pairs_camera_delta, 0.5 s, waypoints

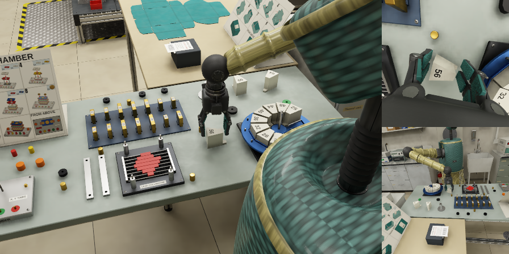R 79 3 1307, 2 77 64, 100 -6 4, 66. Base. Camera 899, -1 -77 -64

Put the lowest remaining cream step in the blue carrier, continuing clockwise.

position x=+0 y=-6 z=-5 rotation rx=+0.0 ry=+0.2 rz=+0.1 grip=-24 | base forward=+0 left=+0 turn_left=+0.0
